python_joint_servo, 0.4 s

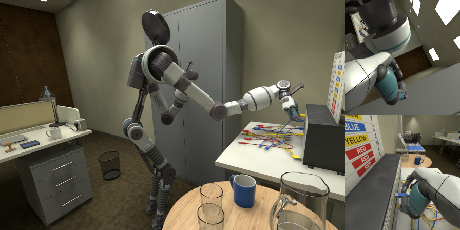R joints 63 12 22 68 -58 -112 126, 704 -669 923, 16 -50 -85, -95 -31 1, 0, tips 19 45 132, 29 72 135, 9 56 78. L joints 37 -1 -34 137 -148 -110 105, 314 237 1276, 17 97 18, 98 -18 1, 7, tips 24 -39 133, 26 -78 136, 9 -54 93. Torso joints 493. Base. Camera -336 -1247 1251, 38 89 -24, 91 -40 -7
right.servo_j([1.102, 0.205, 0.376, 1.193, -1.009, -1.957, 2.205])
right.gripper.move(0.000)
right.move_thumb(0.019, 0.045, 0.132)
right.move_index(0.029, 0.072, 0.135)
right.move_middle(0.009, 0.056, 0.078)
left.servo_j([0.654, -0.024, -0.592, 2.397, -2.577, -1.928, 1.830])
left.gripper.move(0.007)
left.move_thumb(0.024, -0.039, 0.133)
left.move_index(0.026, -0.078, 0.136)
left.move_middle(0.009, -0.054, 0.093)
torso.move(0.493)
base.move(0.000, 0.000, 0.000)

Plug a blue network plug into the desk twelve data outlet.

right.servo_j([1.118, 0.216, 0.379, 1.157, -1.004, -1.940, 2.213])
right.move_thumb(0.023, 0.061, 0.123)
right.move_index(0.030, 0.054, 0.124)
right.move_middle(0.009, 0.056, 0.077)
left.servo_j([0.654, -0.024, -0.592, 2.395, -2.577, -1.929, 1.831])
left.move_index(0.026, -0.077, 0.135)
left.move_middle(0.009, -0.054, 0.092)
